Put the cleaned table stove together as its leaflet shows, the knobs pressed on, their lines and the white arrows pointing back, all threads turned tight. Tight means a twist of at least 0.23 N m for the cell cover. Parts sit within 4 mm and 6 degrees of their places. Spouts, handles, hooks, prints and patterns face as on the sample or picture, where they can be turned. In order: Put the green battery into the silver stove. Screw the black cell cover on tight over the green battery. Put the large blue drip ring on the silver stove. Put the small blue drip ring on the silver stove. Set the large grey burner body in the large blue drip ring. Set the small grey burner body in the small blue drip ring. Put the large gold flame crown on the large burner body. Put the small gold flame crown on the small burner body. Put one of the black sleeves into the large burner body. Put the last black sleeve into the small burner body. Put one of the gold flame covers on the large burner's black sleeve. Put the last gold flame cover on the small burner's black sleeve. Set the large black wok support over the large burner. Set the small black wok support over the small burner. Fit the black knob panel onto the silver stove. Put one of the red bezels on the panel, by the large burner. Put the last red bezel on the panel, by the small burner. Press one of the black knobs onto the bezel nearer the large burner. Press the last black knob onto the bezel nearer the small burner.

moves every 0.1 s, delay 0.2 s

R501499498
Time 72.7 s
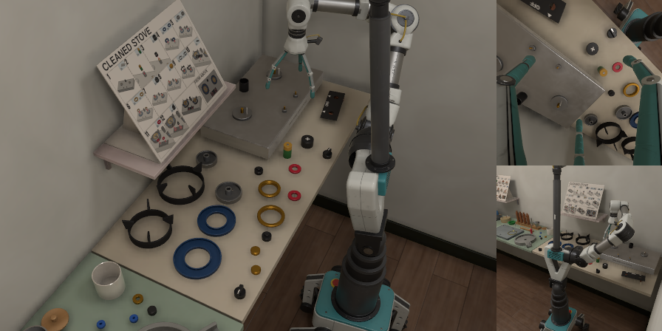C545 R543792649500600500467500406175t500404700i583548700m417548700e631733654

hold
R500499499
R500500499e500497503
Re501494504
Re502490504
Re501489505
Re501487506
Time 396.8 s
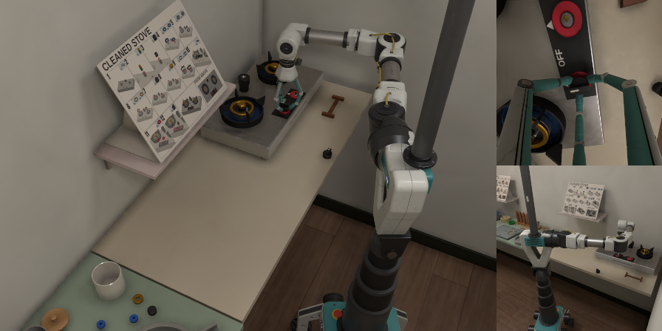C545 R538834669499600500537501407028t500480698i519510698m483510698e626758651

R500497498
R500495498
R500494498
hold
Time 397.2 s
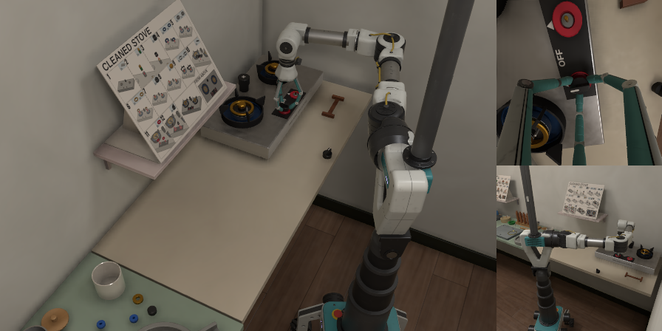C545 R538834669500600500537500407028t500481698i519511698m483510698e626758651

Rt500530488i461478481m537478481
Rt500534486i457475478m541476478
hold
hold
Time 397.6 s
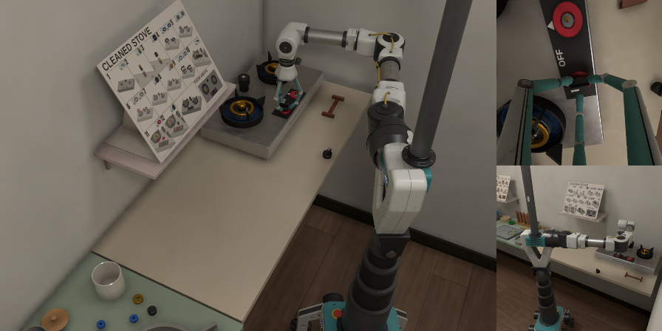C545 R538834669500600500537500407028t500481698i519511699m483511698e626758651

Rt500517494i477487491m522487491
R501496498t500499500i499500500m500500501
Ri501500500m499500500
Rt500499500i501501500m499500500
Rt500499499m499501499
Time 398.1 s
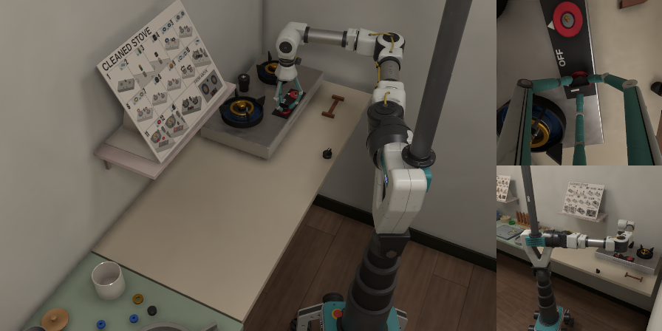C545 R537834669500600500537500407031t500479698i521512699m482512699e626758651

Rt500498499i501501499m498501499
Rt500497500i502502500m497501500
Ri502502499m498501500
R501499499t500498501i501501500m498501500
Rt500498501m497501501
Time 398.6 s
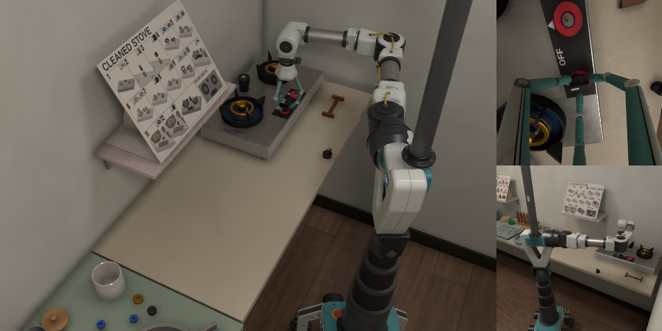C545 R537833669500600500537500407037t500476698i523513699m479513698e626758651

R501500499t500498501
Rt500498501
hold
Rt500499500m499500500
Ri501500501
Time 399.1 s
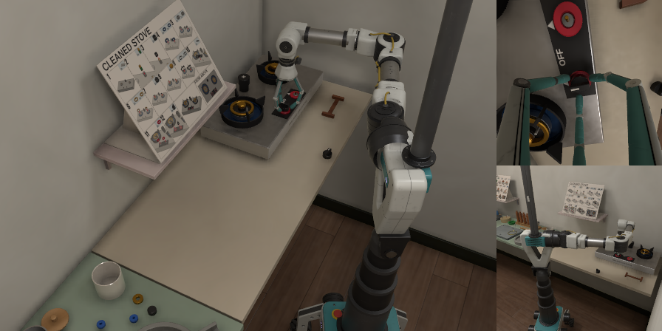C545 R537833669500600500537500407043t500472699i524514699m476514699e626758651

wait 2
R501489499t500495500i504502500m496503500
R502480498
R508468491m497502500
R516464481e516499496
R528473467e530498492
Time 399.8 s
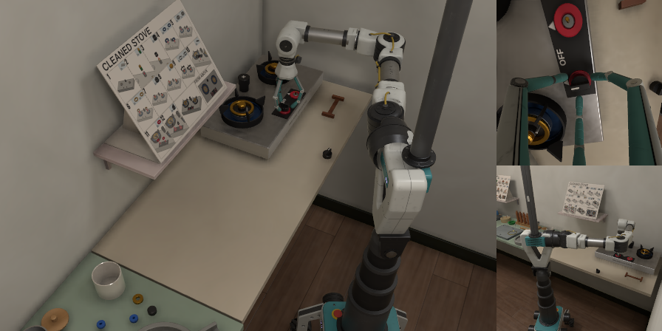C545 R538831669500600500537500407052t500467699i528516700m472516699e626758651

R537488455e540498488
R543503448500501500500e546497484
R546512445e548498481
R546516445e545500480
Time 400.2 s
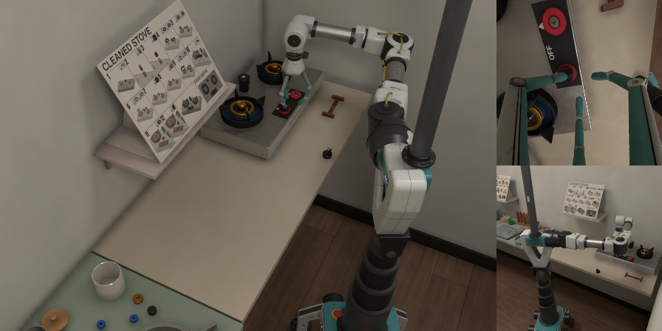C545 R545823661499600500537501407054t500467699i529516700m471517699e634757649

R546517445
R545518445
R545521445
R542525448500501499500e538499475
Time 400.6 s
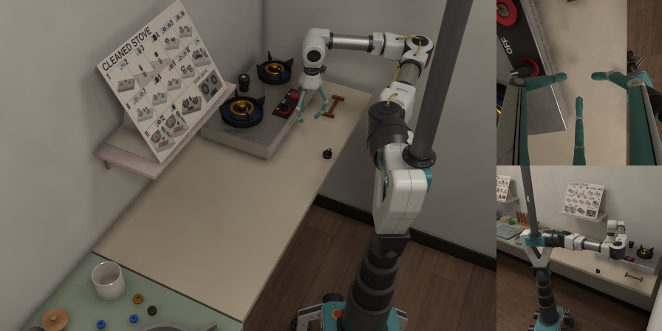C545 R559827644499600501536501407054t500467699i529516700m471517699e649756643

R538529453e532501477
R527531466
R516529480
R507520491499500500500
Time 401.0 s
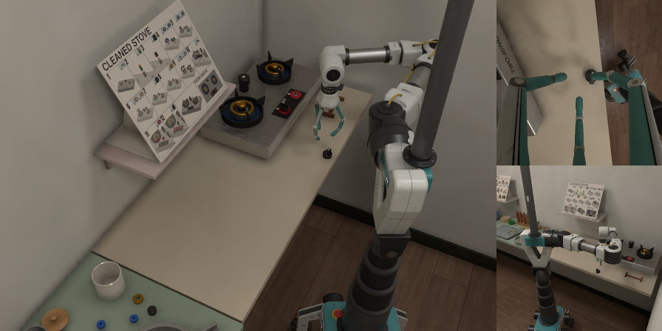C545 R574836627500600501536501407054t500467699i529516700m471517699e662756635

hold
R500503498
hold
hold
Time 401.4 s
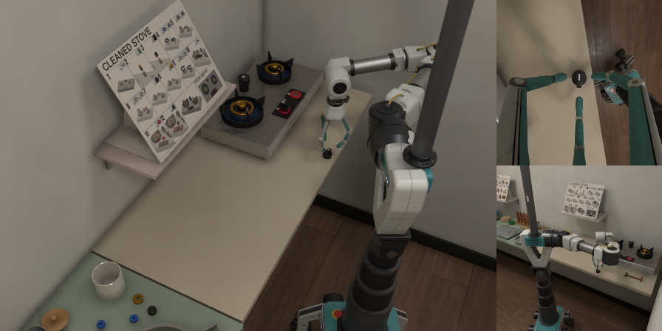C545 R578843622500600501535501407054t500467699i529516700m471517699e665756633

hold
hold
hold
R498499498
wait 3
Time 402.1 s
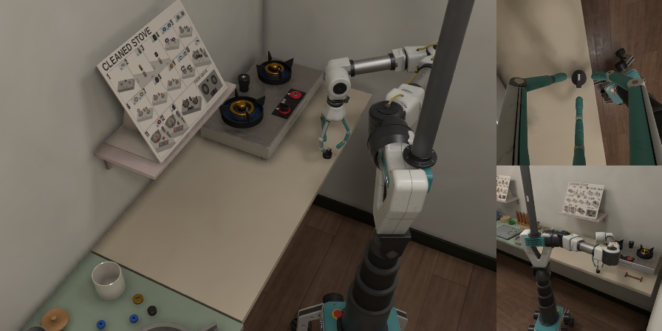C545 R578843622500600501535501407054t500467699i529516700m471517699e665756633

R500499499
hold
R500500499
R500505499
R500511499
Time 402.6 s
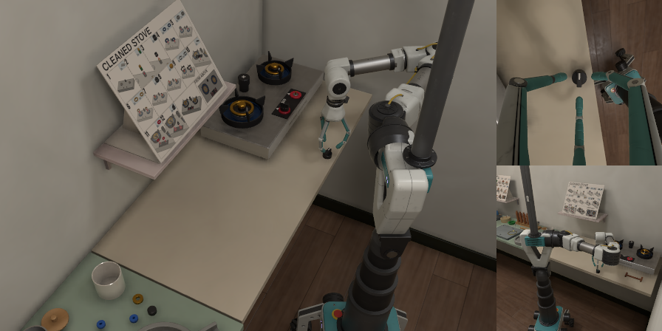C545 R577844622500600501536501407054t500467699i529516700m471517699e665756633

R500519499e497504502
R500524499500501500500e496505503
R500523499e494504504
R499518499e494503504
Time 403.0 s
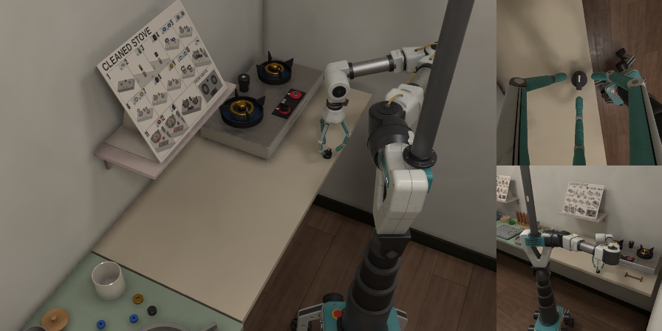C545 R578848622500600501536501407054t500467699i529516700m471517699e664756634

R500511499500500500500e496503502
hold
hold
hold
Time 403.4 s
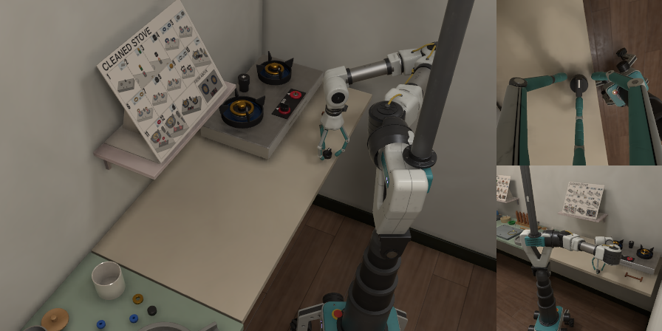C545 R578854622500600500535500406054t500467699i529516700m471517699e662757635

hold
Rt500505500i495498500m504497500
hold
Rt500505500i495497500m504498500
Rt500505500i495497500m504498500
